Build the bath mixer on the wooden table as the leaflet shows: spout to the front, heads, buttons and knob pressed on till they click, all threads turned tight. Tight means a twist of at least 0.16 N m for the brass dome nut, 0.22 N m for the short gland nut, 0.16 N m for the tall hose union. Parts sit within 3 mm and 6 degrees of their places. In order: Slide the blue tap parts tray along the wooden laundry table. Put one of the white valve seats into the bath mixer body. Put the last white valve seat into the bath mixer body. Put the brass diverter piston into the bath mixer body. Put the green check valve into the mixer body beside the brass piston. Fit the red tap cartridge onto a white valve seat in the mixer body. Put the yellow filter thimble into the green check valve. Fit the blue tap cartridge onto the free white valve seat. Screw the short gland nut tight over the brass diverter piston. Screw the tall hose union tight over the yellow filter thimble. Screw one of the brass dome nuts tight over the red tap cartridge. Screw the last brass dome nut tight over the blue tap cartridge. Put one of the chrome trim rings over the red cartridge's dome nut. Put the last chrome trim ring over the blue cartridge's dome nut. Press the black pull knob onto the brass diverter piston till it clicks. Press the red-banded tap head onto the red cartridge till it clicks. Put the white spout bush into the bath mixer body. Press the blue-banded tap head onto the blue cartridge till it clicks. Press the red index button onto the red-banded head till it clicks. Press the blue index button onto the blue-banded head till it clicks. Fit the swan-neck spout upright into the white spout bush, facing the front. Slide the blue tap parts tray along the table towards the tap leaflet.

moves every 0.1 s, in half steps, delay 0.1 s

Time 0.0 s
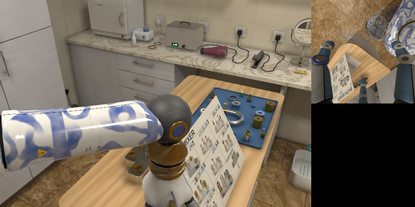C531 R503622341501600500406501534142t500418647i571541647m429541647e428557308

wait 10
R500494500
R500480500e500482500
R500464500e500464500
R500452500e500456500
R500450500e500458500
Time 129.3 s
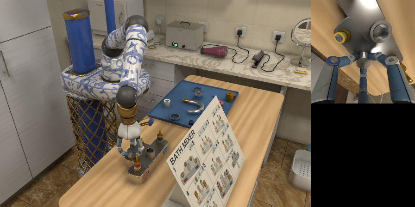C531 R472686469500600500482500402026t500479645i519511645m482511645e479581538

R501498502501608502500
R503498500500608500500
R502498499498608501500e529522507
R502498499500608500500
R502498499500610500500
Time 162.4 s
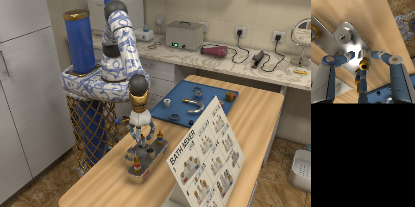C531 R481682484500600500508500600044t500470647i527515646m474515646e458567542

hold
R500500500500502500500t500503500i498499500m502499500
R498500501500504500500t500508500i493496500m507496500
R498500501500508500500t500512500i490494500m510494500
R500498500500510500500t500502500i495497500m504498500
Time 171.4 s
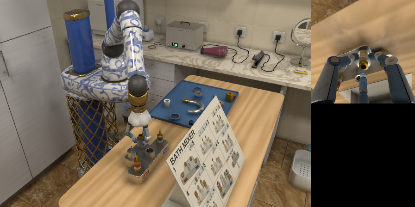C531 R481683484500600500600500505027t500479646i519512646m482511646e471568546

R500500503498608501500
R500500503501608502500
R500500503501608502500
R500500503501608502500e538514513
R500500503500608500500
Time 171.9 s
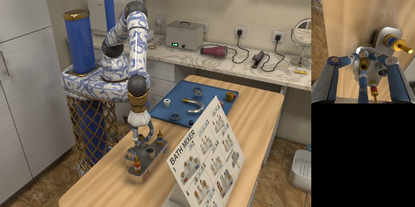C531 R481683484500600500558500418026t500479646i519512646m482511646e479570548

R501500502500610500500i472481481m525482482
R501500502501608502500
R501500502501608502500
R501500502501608502500
R501500502501608502500
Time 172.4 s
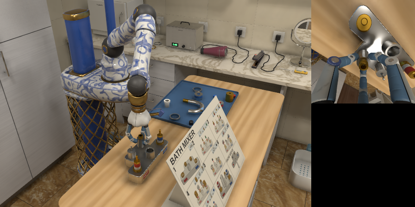C531 R481683485500600500462500408026t500479646i520512646m482511646e488574551

R501500502500608503500e536524512
R501500502498608501500
R501500502500610500500
R502500499501608502500
R502500499501608502500e530530509
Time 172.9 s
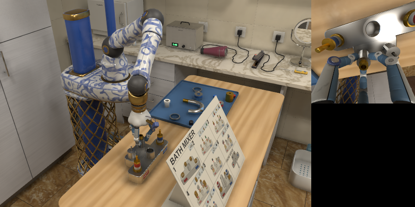C531 R481683485501600500401501483026t500479646i520512646m482511646e496579554

R502500499500608500500
R502500499500610500500
R500500497501608502500
R500500497501600502500
R500500500500564500500e515520503
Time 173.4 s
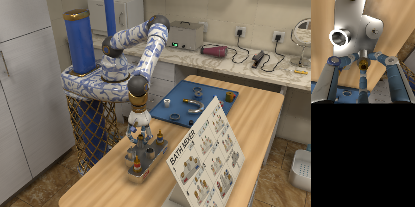C531 R481683485500600500433500574026t500479646i520512646m482511646e502586556

R500500500500524500500
Rt500521490i474483484m522484486
Rt500517492i480486488m517487489
Rt500513495i484489492m513490493
R500500500500496500500t500505498i494496498m505496498
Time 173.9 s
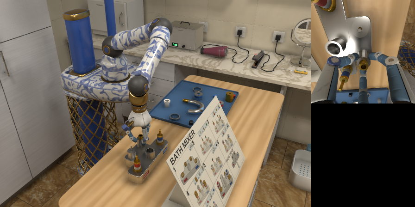C531 R481683485500600500456500590027t500479647i520512646m482511646e504589556

R500500500500492500500t500499500i501500500m501500500
R500500500500480500500i501500500m500501500
R500500500500464500500t500499500i501500500m499501500
R500500500500434500500t500498499i501500499m499501499
R500500500500408500500t500494499i504502499m495503499
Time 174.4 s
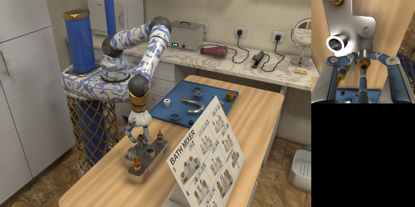C531 R481683485500600500438500579032t500477647i522513647m480512646e503588556

R498498501500396500500t500493500i506503500m494504500
R498498501500394500500i505502500m495503501e479476494
R498500501499394498500i502501500
R498500501500394497500
R498498501500394500500i499500500
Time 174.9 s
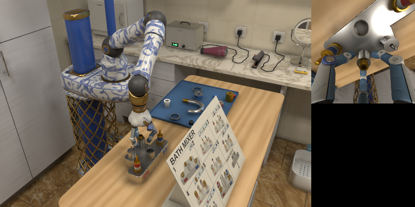C531 R481683485500600500400500494045t500470647i527516646m474515647e498581554

R498498501500394500500e477482493
R498500501500394500500
R499500498500394500500
R499498498500394500500
R500498500500394497500
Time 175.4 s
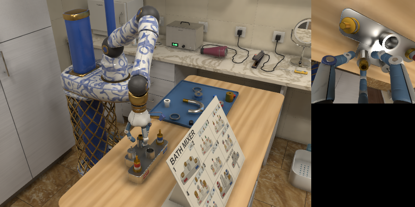C531 R481683485500600500450500413044t500469647i526516646m474515647e490575552

R497500500500394497500
R497500500500394500500e474488490
R500498500500394500500
R502498499500396500500
R500500497500394500500
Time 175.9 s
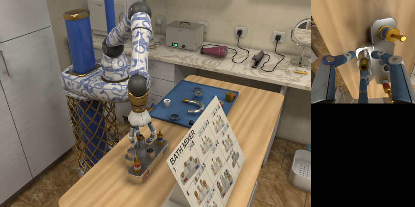C531 R481683485500600500545500411044t500469647i526516646m474515647e482571549

R500500497502392499500
R500500500500394497500
R500498500499394498500
R500498500500394500500e474494493
R502500499500394500500
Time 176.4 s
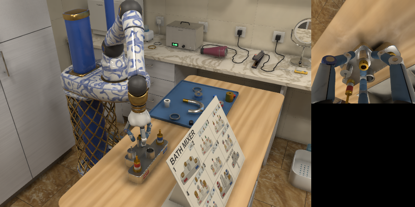C531 R481683484500600500599500489044t500469647i526516646m474515647e473568546

R502500499500394500500
R500500500499394498500
R501500502500394497500
R501498502502402499500
R500498500500438500500
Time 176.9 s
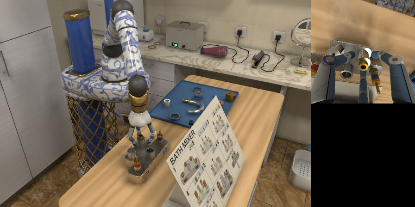C531 R481683484500600500564500577044t500469647i526516646m474515647e465567544

R500500500500478500500
R500500500500496500500
hold
Rt500503500i498499500m502498500
R501500502500504500500t500509500i493496500m507495500
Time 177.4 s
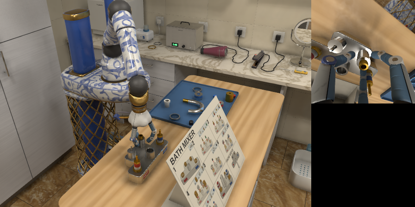C531 R481683484500600500549500587044t500470647i526516646m474515647e462567543

Rt500512500i490494500m510494500
R500500500500506500500t500502499i498498499m503498499
R498500501500510500500t500508496i490494495m510494495
R500500500500514500500t500517491i480488488m520488488e511500504
R500498500500524500500t500520491i477487487m523487486
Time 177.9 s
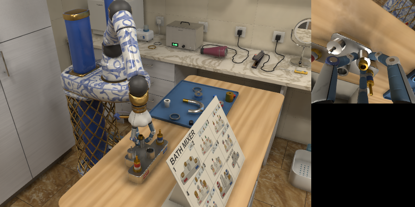C531 R481683484500600500554500584029t500477646i520511645m481511646e463567543

R500498500500556500500t500515493i482490490m517489490
R498498501500588500500
R498498501500606500500t500515493i480490490m518488490
R498498501501610502500t500518491i477489487m521487487
R498498501501610502500t500520490i475487485m524486485
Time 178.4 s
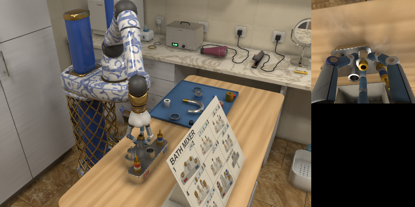C531 R481683484501600500595499531027t500478646i520511645m481511646e468567545

R498498501501608502500t500521489i474486484m525485483
R498498501501608502500e537506514
R500498503501608502500
R500498503498608501500
R500498503498608501500
